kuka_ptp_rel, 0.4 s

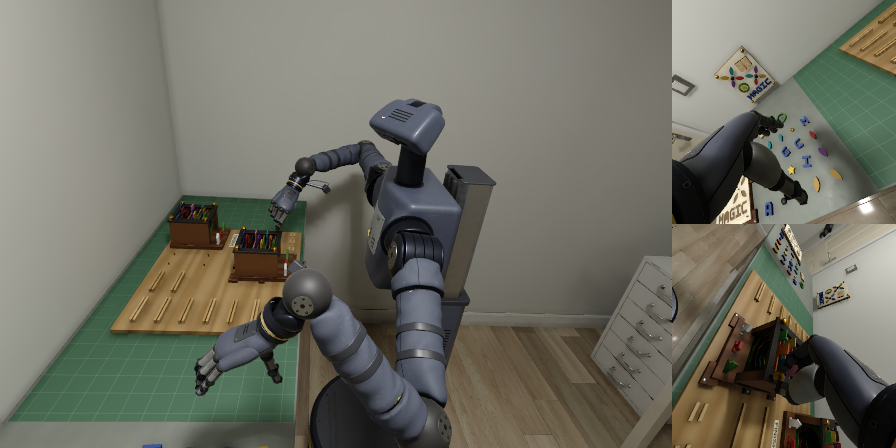R joints 97 90 -99 134 95 -45 -41, 409 -260 160, 36 -6 -93, 25 97 3, 3, tips 15 35 124, 15 61 125, 7 45 64, -10 42 58, -22 41 53. L joints 7 62 35 121 70 -104 13, 407 455 246, 0 0 -100, -100 0 0, 96, tips 15 12 123, 21 -106 124, 4 -106 125, -13 -107 122, -28 -104 102. Torso joints 652. Base. Camera 306 902 784, -7 -88 -46, -100 4 7

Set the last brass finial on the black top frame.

R: PTP_REL {A1 -1.20, A2 -0.05, A3 -0.83, A4 -0.06, A5 -1.30, A6 1.46, A7 -0.15}
R: GRIP(0.0)
